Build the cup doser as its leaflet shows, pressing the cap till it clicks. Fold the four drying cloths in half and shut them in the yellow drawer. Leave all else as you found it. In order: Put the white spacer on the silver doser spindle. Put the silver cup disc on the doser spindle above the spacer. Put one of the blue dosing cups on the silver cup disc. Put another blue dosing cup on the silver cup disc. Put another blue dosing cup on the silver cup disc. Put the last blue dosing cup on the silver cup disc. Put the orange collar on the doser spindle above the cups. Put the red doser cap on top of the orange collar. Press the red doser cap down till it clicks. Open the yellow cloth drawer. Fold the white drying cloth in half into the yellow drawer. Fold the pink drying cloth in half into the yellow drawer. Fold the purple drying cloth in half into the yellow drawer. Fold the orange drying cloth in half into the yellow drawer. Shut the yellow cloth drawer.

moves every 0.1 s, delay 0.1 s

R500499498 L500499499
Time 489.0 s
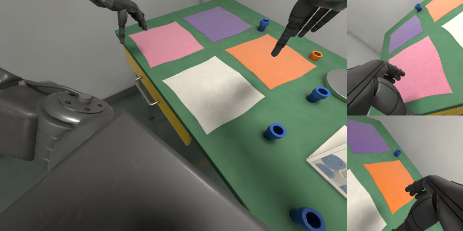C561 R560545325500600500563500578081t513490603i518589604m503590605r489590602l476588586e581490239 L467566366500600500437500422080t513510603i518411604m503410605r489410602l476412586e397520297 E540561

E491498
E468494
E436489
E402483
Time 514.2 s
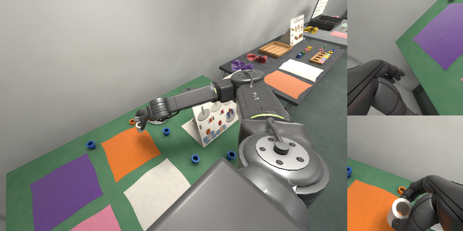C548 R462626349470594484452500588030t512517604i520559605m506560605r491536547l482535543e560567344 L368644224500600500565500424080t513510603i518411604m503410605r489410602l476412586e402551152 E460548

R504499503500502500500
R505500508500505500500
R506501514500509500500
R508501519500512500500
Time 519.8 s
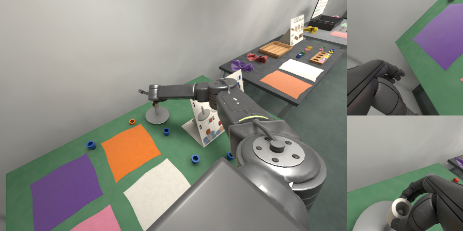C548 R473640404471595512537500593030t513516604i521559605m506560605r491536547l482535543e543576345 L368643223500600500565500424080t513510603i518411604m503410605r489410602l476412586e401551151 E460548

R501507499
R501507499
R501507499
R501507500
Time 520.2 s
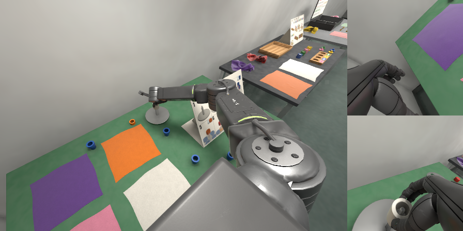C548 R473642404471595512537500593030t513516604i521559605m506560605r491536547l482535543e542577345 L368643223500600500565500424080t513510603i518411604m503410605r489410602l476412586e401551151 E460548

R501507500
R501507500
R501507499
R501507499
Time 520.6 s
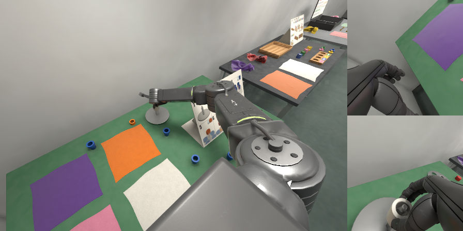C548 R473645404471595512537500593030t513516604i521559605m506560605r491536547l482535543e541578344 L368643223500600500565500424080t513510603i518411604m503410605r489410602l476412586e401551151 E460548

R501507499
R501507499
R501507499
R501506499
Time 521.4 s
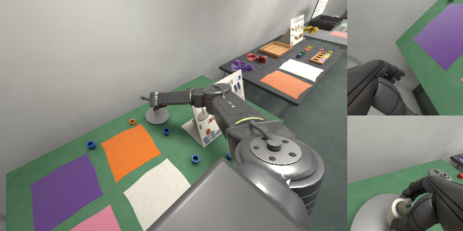C548 R473650404471595512537500593030t513516604i521559605m506560605r491536547l482535543e540580343 L368643223500600500565500424080t513510603i518411604m503410605r489410602l476412586e401551151 E460548

R501507499
R501507499
R501507499
R501507499
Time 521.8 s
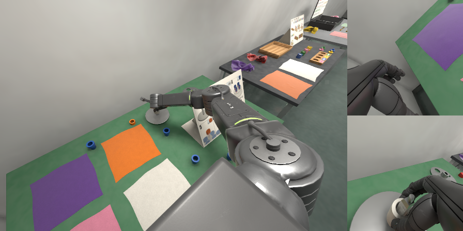C548 R473653404471595512537500593030t513516604i521559605m506560605r491536547l482535543e539581343 L368643223500600500565500424080t513510603i518411604m503410605r489410602l476412586e401551151 E460548

R501507500
R501506500
R501506500
R501506499
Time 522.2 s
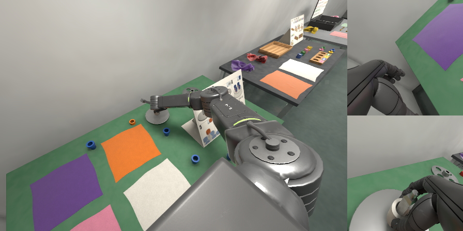C548 R473655404471595512537500593030t513516604i521559605m506560605r491536547l482535543e538583342 L368643223500600500565500424080t513510603i518411604m503410605r489410602l476412586e401551151 E460548

R501507499
R501507499
R501506499
hold
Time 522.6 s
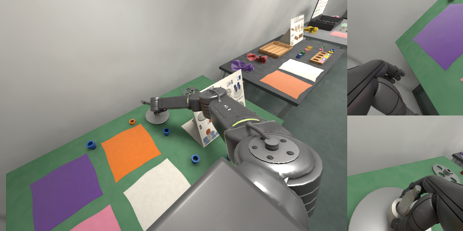C548 R473658404471595512537500593030t513516604i521559605m506560605r491536547l482535543e537584342 L368643223500600500565500424080t513510603i518411604m503410605r489410602l476412586e401551151 E460548

hold
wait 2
Rt501514497i499494499m499493498
Rt500499500i500499500m500499500
Ri500501500m500501500
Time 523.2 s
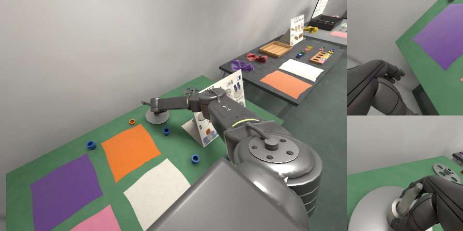C548 R473658404471595512537500593030t513516604i521559605m506560605r491536547l482535543e537584342 L368643223500600500565500424080t513510603i518411604m503410605r489410602l476412586e401551151 E460548

Rt500499500i500502500m500502500
Rt500499500i500502500m500502500
Rt500498500i500503500m500503500
Rt500493500i500508500m500507500r500499503l500499503
Rt500491500i499511500m500510500
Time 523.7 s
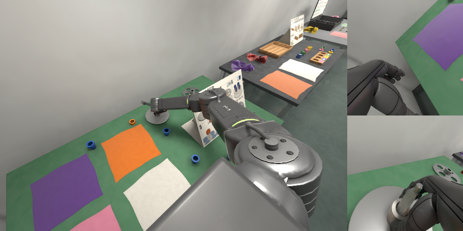C548 R473658404471595512537500593038t513513605i521563605m506564606r491536547l482535543e537584342 L368643223500600500565500424080t513510603i518411604m503410605r489410602l476412586e401551151 E460548

Rt500494500r500498506l501499505
Rr500500503l500500503
Rr500500503l500500502
Rl500500501
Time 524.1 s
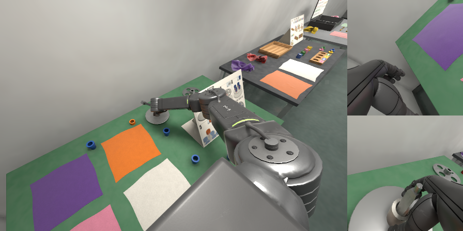C548 R473658404471595512537500593055t513505605i520573605m506573606r491535553l481534548e537584342 L368643223500600500565500424080t513510603i518411604m503410605r489410602l476412586e401551151 E460548

Rr500500502l500500501
hold
Rl501500501
Rr500499501
hold
Rl500499501
R501499500
R501495500
R501489500
R501482499
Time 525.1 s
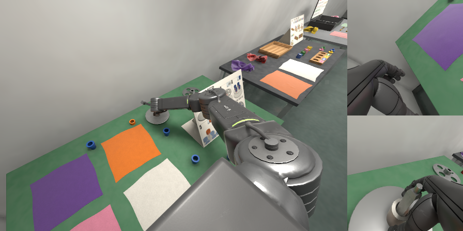C548 R473658404471595512537500593055t513505605i520573605m506573606r491534555l482533550e537584342 L368643223500600500565500424080t513510603i518411604m503410605r489410602l476412586e401551151 E460548

R501476499e506486506
R501470499
R501466500
R501465499
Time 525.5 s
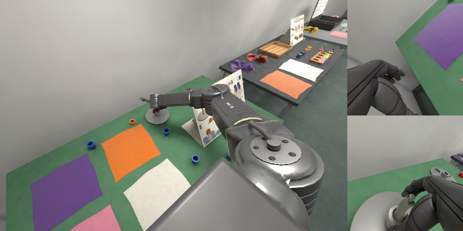C548 R473651404471595512537499593055t513505605i520573605m506573606r491534555l482533550e539580343 L368643223500600500565500424080t513510603i518411604m503410605r489410602l476412586e401551151 E460548

R501464500
R501466499
R501469500
R501475499
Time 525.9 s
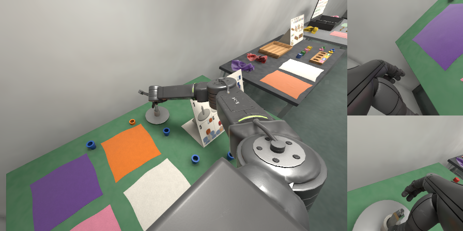C548 R473640404471595512537499593055t513505605i520573605m506573606r491534555l482533550e543575345 L368643223500600500565500424080t513510603i518411604m503410605r489410602l476412586e401551151 E460548

R501480500
R501488499
hold
hold
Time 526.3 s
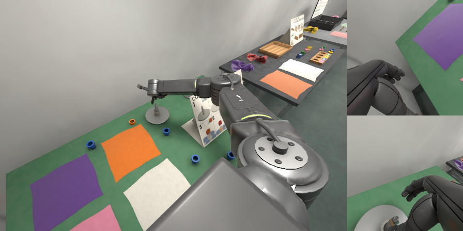C548 R473633404471595512537500593055t513505605i520573605m506573606r491534555l482533550e545572346 L368643223500600500565500424080t513510603i518411604m503410605r489410602l476412586e401551151 E460548

hold
R501499500
hold
R501496500 L501497499
R501490499e498491500 L501490499e499492501
R501481499e498482500 L501482500e499483501
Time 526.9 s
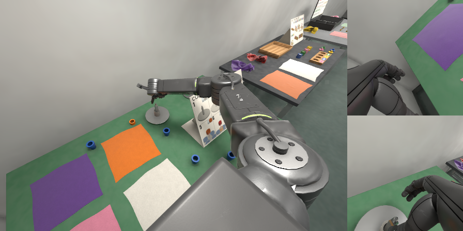C548 R473632404471595512537500593055t513505605i520573605m506573606r491534555l482533550e545571346 L368643223500600500565500424080t513510603i518411604m503410605r489410602l476412586e402551151 E460548

R501475499e498474500 L501475500e499475502
R501474499e498474500 L501474499e499475502
R501479499e498479500 L501479499e499480501
hold
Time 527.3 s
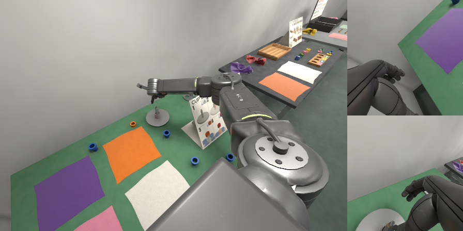C548 R473632404471595512537500593055t513505605i520573605m506573606r491534555l482533550e545570346 L368643224500600500565500424080t513510603i518411604m503410605r489410602l476412586e401550151 E460548

hold
hold
hold
R504497497499499498500
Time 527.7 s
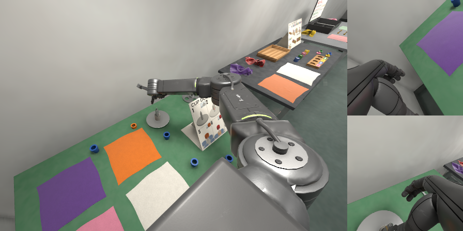C548 R473633404471595512537500593055t513505605i520573605m506573606r491534555l482533550e544572346 L368644224500600500565500424080t513510603i518411604m503410605r489410602l476412586e401551151 E460548

R507495494499498496500
R512493490498497493500
R515491487497496490500
R518489483495494487500e508486502
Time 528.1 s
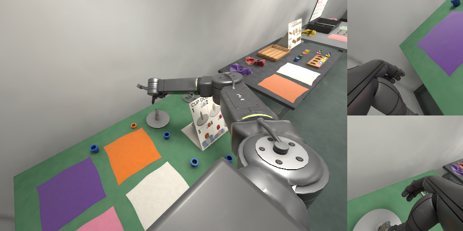C548 R475631402474596511536499593055t513505605i520573605m506573606r491534555l482533550e546570346 L368644223500600500565500424080t513510603i518411604m503410605r489410602l476412586e401551151 E460548

R519488481495493486500e507481503
R519488482495494485500e505477503
R518489483495494486500e505480502
R515491486495495489500e502482502
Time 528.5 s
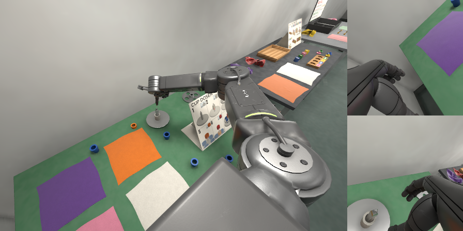C548 R481628397488599505529499596055t513505605i520573605m506573606r491534555l482533550e549565347 L368644223500600500565500424080t513510603i518411604m503410605r489410602l476412586e401551151 E460548

R512493489496496491500e502486501
R508495493
R505497496
hold
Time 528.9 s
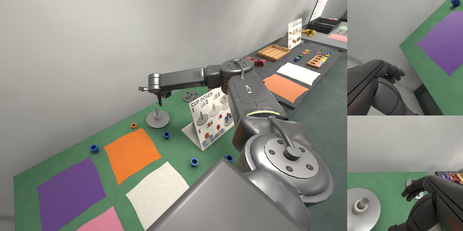C548 R485625393499600501524500597055t513505605i520573605m506573606r491534555l482533550e550560347 L368643224500600500565500424080t513510603i518411604m503410605r489410602l476412586e401551151 E460548

hold
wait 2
Re497491501
Re494482502
Re490477503
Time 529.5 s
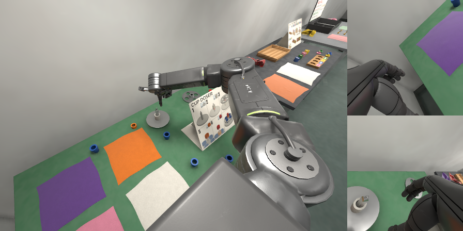C548 R486625392500600500524500597055t513505605i520573605m506573606r491534555l482533550e550559347 L368643223500600500565500424080t513510603i518411604m503410605r489410602l476412586e401551151 E460548

Re488474501
Re487474501
hold
hold
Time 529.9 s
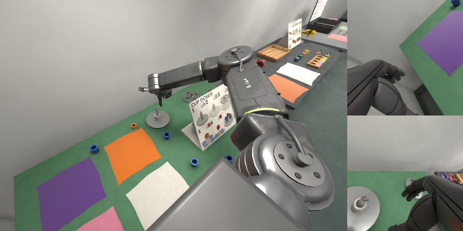C548 R485626392500600500524500597055t513505605i520573605m506573606r491534555l482533550e547551348 L368644223500600500565500424080t513510603i518411604m503410605r489410602l476412586e401551151 E460548

hold
hold
hold
B500497503
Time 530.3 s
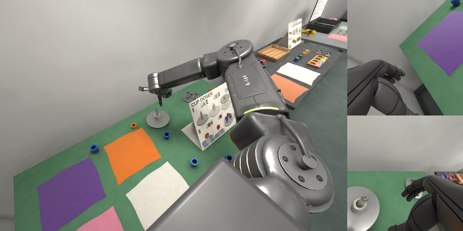C548 R486625392500600500524500597055t513505605i520573605m506573606r491534555l482533550e546549348 L368643223500600500565500424080t513510603i518411604m503410605r489410602l476412586e401551151 E460548

B499487512
B498473524
B497459536
B497450544
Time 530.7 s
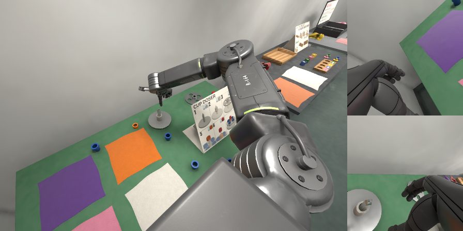C548 R487625393500600501524499597055t513505605i520573605m506573606r491534555l482533550e549549347 L369644224501600500565500424080t513510603i518411604m503410605r489410602l476412586e401551153 E460548

B497445549
B497446548
B497452543
B498462534
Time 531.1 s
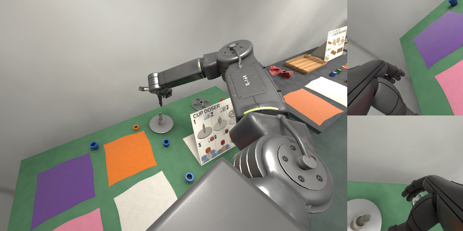C548 R485625392500600500524500597055t513505605i520573605m506573606r491534555l482533550e544549345 L367643223500600500565500424080t513510603i518411604m503410605r489410602l476412586e396551151 E460548

B499475522
B499489509
B498493503
B496486504
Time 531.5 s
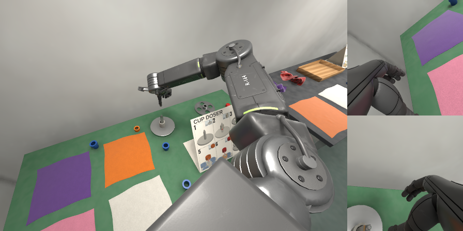C548 R485625392500600500524500597055t513505605i520573605m506573606r491534555l482533550e544549346 L367643223500600500565500424080t513510603i518411604m503410605r489410602l476412586e400551150 E460548

B494475508
R507501502 B491464512
B489455514
B487448516
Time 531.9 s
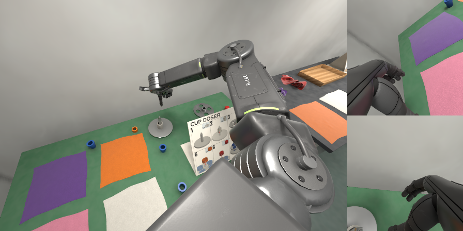C548 R487625393500600500524500597055t513505605i520573605m506573606r491534555l482533550e547549347 L369644224501600500565500424080t513510603i518411604m503410605r489410602l476412586e401551152 E460548

L502499500 B486443518
B485439520
B485436521
B485436521
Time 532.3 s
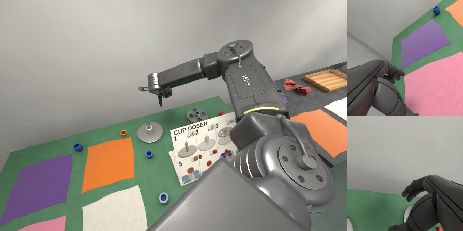C548 R486625392500600500524500597055t513505605i520573605m506573606r491534555l482533550e544549346 L368643224500600500565500424080t513510603i518411604m503410605r489410602l476412586e398551151 E460548

B485438520
B486441518
B487445517
B488452515
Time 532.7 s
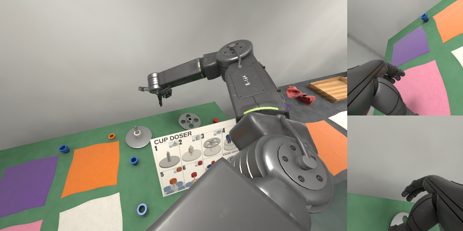C548 R485625392500600500524500597055t513505605i520573605m506573606r491534555l482533550e543549346 L368643223500600500565500424080t513510603i518411604m503410605r489410602l476412586e397551150 E460548

B490461513
B493470510
B495479507
B497490503
